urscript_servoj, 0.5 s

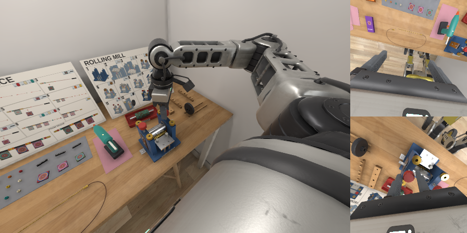R joints 89 60 -86 120 -89 93 -163, 376 -232 155, 0 0 -100, -68 73 0, 36. L joints 136 52 -103 112 -55 102 -119, 342 207 351, 0 0 -100, 0 -100 0, 110. Torso joints 395. Base. Head -40 46. Camera 102 -52 469, 53 -45 -72, -64 -77 0
servoj([1.5618, 1.0541, -1.5066, 2.0988, -1.5471, 1.6209, -2.8476]) # right
rq_move(170) # right
servoj([2.3793, 0.8999, -1.7951, 1.9540, -0.9547, 1.7735, -2.0789]) # left
rq_move(0) # left
set_torso([0.395])
set_base([0.000, 0.000, 0.0000])
set_head([-0.6990, 0.8038])

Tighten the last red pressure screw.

servoj([1.5600, 1.0526, -1.4997, 2.0988, -1.5451, 1.6271, -1.9452]) # right
rq_move(255) # right
servoj([2.3841, 0.8986, -1.7971, 1.9507, -0.9516, 1.7750, -2.0810]) # left
set_torso([0.394])
set_base([0.000, 0.000, 0.0003])
